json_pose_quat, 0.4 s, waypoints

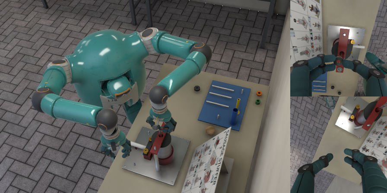R 545 -132 352, -1 0 -100, 26 96 0, 27, tips 0 -22 145, 12 22 147, -12 21 147. L 472 85 280, -1 1 -100, -68 -73 0, 14, tips 0 17 129, 12 -15 131, -12 -14 131. Base. Camera 1216 -184 1463, -61 18 -77, 39 92 -10
{"right": {"position": [0.545, -0.132, 0.352], "rotation": [0.007, -0.134, -0.991, 0.001], "gripper": 0.027, "thumb": [0.000, -0.022, 0.145], "index": [0.012, 0.022, 0.147], "middle": [-0.012, 0.021, 0.147]}, "left": {"position": [0.472, 0.085, 0.280], "rotation": [0.001, -0.931, 0.366, 0.006], "gripper": 0.014, "thumb": [0.000, 0.017, 0.129], "index": [0.012, -0.015, 0.131], "middle": [-0.012, -0.014, 0.131]}, "base": [0.000, 0.000, 0.000]}

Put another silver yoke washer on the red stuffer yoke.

{"right": {"rotation": [0.008, -0.132, -0.991, 0.000], "gripper": 0.028, "thumb": [0.000, -0.023, 0.145], "index": [0.012, 0.021, 0.147], "middle": [-0.012, 0.022, 0.147]}, "left": {"position": [0.502, 0.031, 0.239], "rotation": [0.000, -0.924, 0.382, -0.001], "gripper": 0.000, "thumb": [0.000, 0.013, 0.128], "index": [0.012, -0.012, 0.130], "middle": [-0.012, -0.011, 0.130]}}
